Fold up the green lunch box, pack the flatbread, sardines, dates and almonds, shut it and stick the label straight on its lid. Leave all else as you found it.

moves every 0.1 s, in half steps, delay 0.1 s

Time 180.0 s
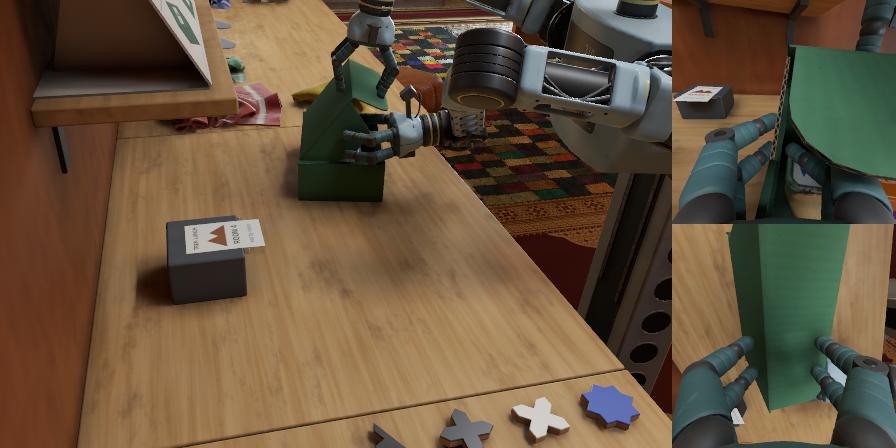C533 R515597529486599499599514504062t519462631i519540631m481539631r481462631e556559596 L510617510401512488487493599008t519513629i519489628m481485630r481510627e554565456

L556496508e507472534
Rm500498500 L580492510i500501499e512460552
L588492511i500502499m500501500e518458565
Ri500497499 L568494508e515468548
R500504500 L540496503i500504499e509480526
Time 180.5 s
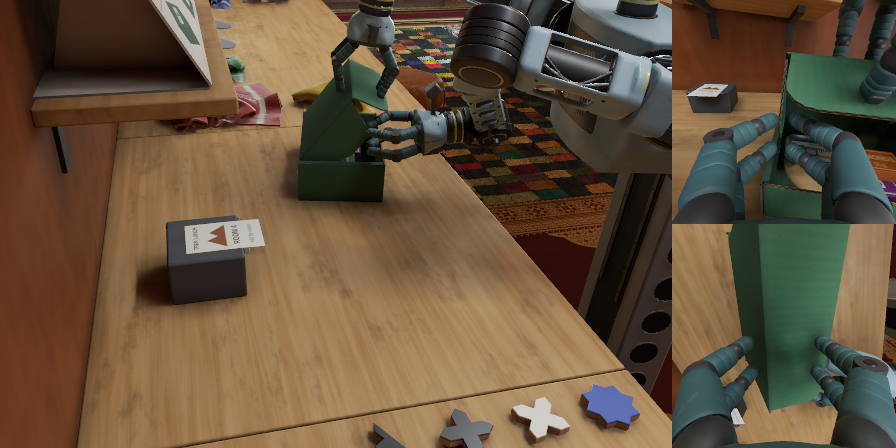C533 R515597529487599499599513504062t519462631i519540631m481539631r481462631e556559596 L522616512401513489488493599009t519513629i519488628m481485630r481510627e556559463

L515494474499500480500t500502501i500499501m500499500r500503501e509462470
Ri500497500 L508490440499504456500t500504502i500496503m500498501r500505503e513436400
L509484414500508438500t500504502i500494503r500506503
L511482404502512432500t500503501i500494502r500506502
L493484412508514430500i500496501m500498500r500504501
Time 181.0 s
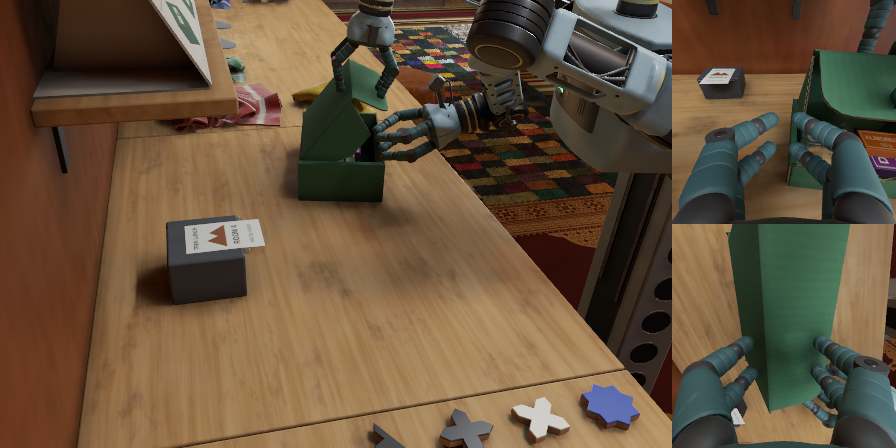C533 R514598529486599499599514504060t519462631i519538630m481538631r481462631e556559596 L526614502408537491489497599015t519516631i519486630m481483631r481514630e559549453

Ri500498501m500498500 L468490423516516432500t500501500r500503501
L434498440526518435500t500501500m500499500
L405504457534520439500
L383510473542522445500
L372518482547524451500
